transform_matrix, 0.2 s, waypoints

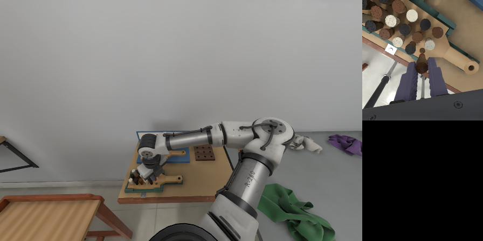R 542 137 109, 6 6 -100, 75 -66 1, 17. Base. Camera 257 4 648, 80 3 -60, 4 -100 0
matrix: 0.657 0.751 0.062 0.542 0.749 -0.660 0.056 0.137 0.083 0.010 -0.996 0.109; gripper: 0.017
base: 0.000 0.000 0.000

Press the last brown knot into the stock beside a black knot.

matrix: 0.657 0.750 0.072 0.543 0.748 -0.661 0.058 0.137 0.090 0.016 -0.996 0.084; gripper: 0.000
